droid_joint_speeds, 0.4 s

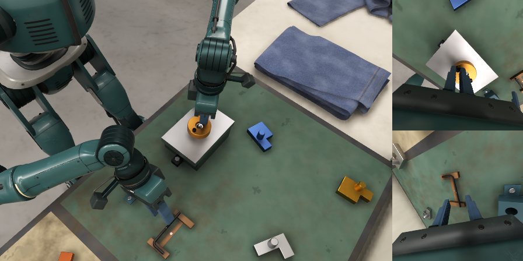R joints 55 29 -47 98 -142 95 135, 579 -163 50, 50 0 -87, -87 0 -50, 36. L joints 99 23 -96 84 98 -89 -89, 506 79 93, 0 0 -100, 51 -86 0, 10. Torso joints 334. Base. Camera 739 -323 746, -29 46 -84, 78 62 7

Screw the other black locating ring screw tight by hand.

[0.00, 0.00, 0.00, 0.00, 0.00, 0.00, 0.00, 0.67, -0.05, 0.00, 0.08, 0.00, -0.06, -0.06, -2.22, 1.00, -0.002, 0.000, 0.000, 0.000]
